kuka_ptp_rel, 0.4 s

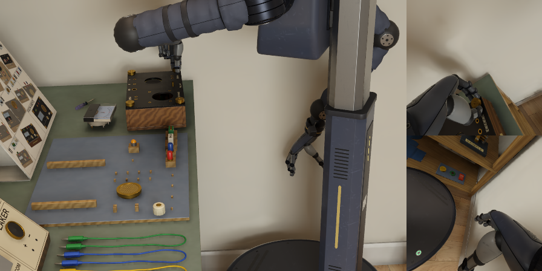R joints -44 21 -14 86 -4 -22 25, 70 -264 534, -33 -3 -94, 94 7 -33, 96, tips 15 -12 123, 21 106 124, 4 106 125, -13 107 122, -28 104 102. L joints 74 16 -96 98 54 -50 33, 468 -104 909, 0 1 -100, -50 87 1, 16, tips 16 -32 124, 24 -62 125, 6 -64 125, -10 -40 61, -20 -39 55. Torso joints 742. Base. Camera -462 1712 1658, 38 -82 -44, -91 -41 -4

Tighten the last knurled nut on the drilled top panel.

R: PTP_REL {A1 0.00, A2 -0.03, A3 0.01, A4 0.06, A5 -0.04, A6 -0.09, A7 -0.01}
L: PTP_REL {A1 1.64, A2 -0.01, A3 -0.98, A4 -3.75, A5 13.81, A6 4.61, A7 -19.85}
L: GRIP(0.9)
L: SET_thumb({thumb_x -1.1, thumb_y -4.5, thumb_z -1.1})
L: SET_index({index_x 0.0, index_y 1.2, index_z -0.2})
L: SET_middle({middle_x -0.1, middle_y 1.3, middle_z -0.5})
L: SET_ring({ring_x 0.1, ring_y -0.3, ring_z -2.5})
L: SET_little({little_x -0.6, little_y -0.3, little_z -2.7})
